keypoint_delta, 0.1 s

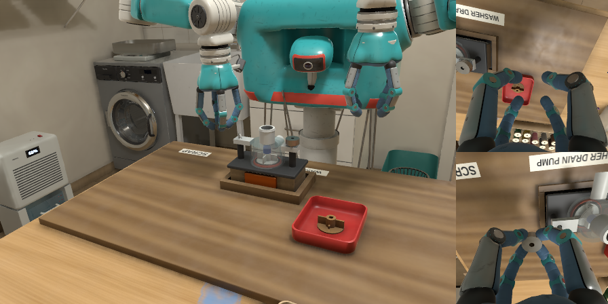R -32 241 739, -1 100 0, 19 0 -98, 18, tips 0 -16 122, 16 0 123, 0 16 122, -16 0 123. L 232 189 620, 0 100 1, 89 -1 45, 39, tips 0 27 123, 26 0 123, 0 -26 123, -26 0 123. Base. Camera 383, -3 38 92, 100 7 0

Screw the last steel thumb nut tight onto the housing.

R525479489501501486500501516t500515492i477500486m500478487r523500486 L502500499504501502497501497t500501500i500500500m500500500r500500500 B500500500
